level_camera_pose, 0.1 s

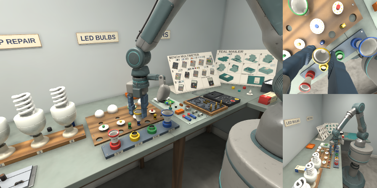R -10 309 532, 1 100 0, 90 -1 -44, 43. Base. Camera 385, -2 37 93, 100 6 0
R498577383501600500590499456043 B500500500

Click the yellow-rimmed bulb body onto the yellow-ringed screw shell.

R495576371501600499590499457031
